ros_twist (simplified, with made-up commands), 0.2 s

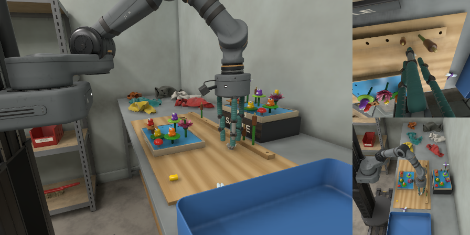R 560 -100 45, 1 -1 -100, 59 -81 1, 39. Base. Camera 219 -595 279, 30 92 -26, 95 -32 -5

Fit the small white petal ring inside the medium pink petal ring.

twist: {linear: {x: 0.000, y: 0.000, z: -0.010}, angular: {x: 0.00, y: 0.00, z: 0.00}}
gripper: {position: 0.039}
cmd_vel: {linear: {x: 0.000, y: 0.000}, angular: {z: 0.00}}
